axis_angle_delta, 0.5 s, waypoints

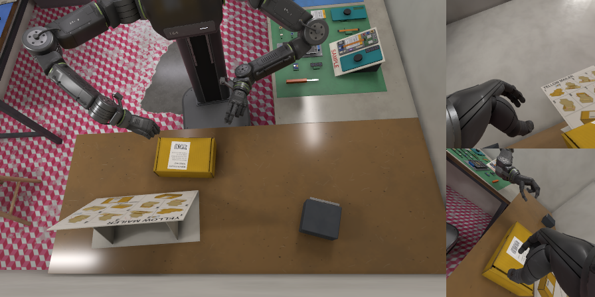R 476 -193 168, -1 0 -100, 27 96 0, 21, tips 13 16 105, 12 62 105, 6 37 63, -8 34 56, -18 33 50. L 487 95 186, 76 -45 -47, -54 -3 -84, 35, tips 13 -16 104, 20 -63 105, 5 -63 105, -9 -34 55, -18 -33 50. Base. Camera 969 120 1089, -38 -6 -92, 11 99 -11

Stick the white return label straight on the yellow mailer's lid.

right position: -4.7 -10.2 2.6; rotation: -0.28 0.24 0.93 0.3; gripper: 2.1; thumb: 0.0 0.0 0.0; index: 0.0 0.0 0.0; middle: 0.0 0.0 0.0; ring: -0.1 0.0 0.0; little: 0.0 0.0 0.0
left position: 0.0 0.1 0.0; rotation: 0.35 0.09 0.93 0.1; gripper: 3.5; thumb: 0.0 0.0 0.0; index: 0.0 0.0 0.0; middle: 0.0 0.1 0.0; ring: 0.0 0.0 -0.1; little: 0.0 0.0 0.0
base: 0.0 0.0 0.0
